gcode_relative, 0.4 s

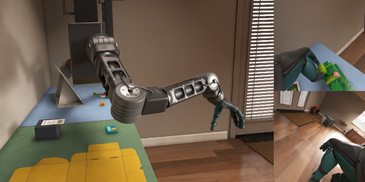R 506 -406 927, 0 0 -100, 100 0 0, 96, tips 15 -12 123, 21 106 124, 4 106 125, -13 107 122. L 185 833 970, 2 0 -100, -30 -95 -1, 15, tips 14 -27 124, 15 -69 125, 7 -45 63, -11 -44 56. Base. Camera -94 -1312 1334, 24 94 -23, 97 -25 -3

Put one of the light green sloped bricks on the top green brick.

T2 G91 G1 X-2.4 Y1.1 Z-10.7 A0.4 B0.3 C0.5 S0.4
